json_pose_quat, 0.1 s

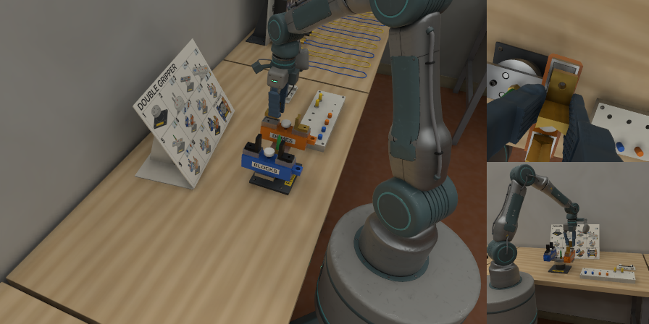R 478 -188 1040, 0 0 -100, 22 -98 0, 23. Base. Camera 11 661 1695, 42 -61 -67, -81 -59 3
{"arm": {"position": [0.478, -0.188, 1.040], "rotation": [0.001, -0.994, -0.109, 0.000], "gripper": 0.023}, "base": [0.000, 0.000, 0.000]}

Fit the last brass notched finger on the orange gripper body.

{"arm": {"position": [0.478, -0.187, 1.035], "rotation": [0.000, -0.994, -0.111, 0.000], "gripper": 0.000}}
